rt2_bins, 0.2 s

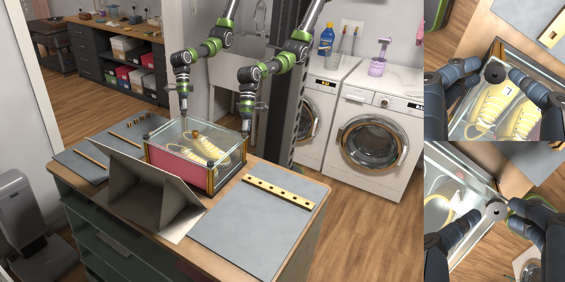R 689 -161 1032, -4 -4 -100, -74 -67 6, 32, tips 0 -25 145, 12 25 146, -12 24 146. L 688 163 1031, -5 -2 -100, 90 43 -6, 33, tips 0 26 145, 12 -24 147, -12 -24 146. Base. Camera 1722 695 1748, -69 -47 -55, -56 83 0

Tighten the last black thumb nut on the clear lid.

0 127 128 128 128 128 211 189 128 128 128 128 128 128 128 128 128 127 128 128 129 127 216 188 128 128 128 128 128 128 128 128 128 128 128 128
